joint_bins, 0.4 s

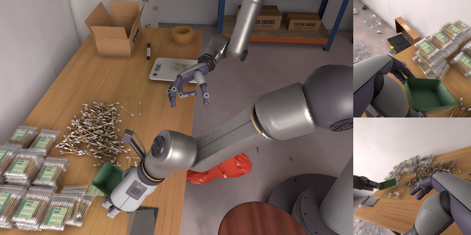R joints 25 85 81 -83 -48 74, 604 -143 98, -7 86 -50, 100 8 0, 91, tips 17 -2 137, 27 106 138, 5 105 138, -11 31 88. L joints 8 95 48 -93 12 154, 774 170 64, 35 -59 -73, -46 -79 41, 66, tips 16 -10 137, 26 -93 138, 6 -92 138, -11 -28 70. Camera 593 578 695, 6 -73 -68, -100 -6 -1

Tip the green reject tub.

128 128 128 128 128 128 222 128 128 128 128 128 128 128 128 128 128 128 128 131 110 161 126 128 123 125 128 128 128 128 128 128 128 128 128 128 128 128
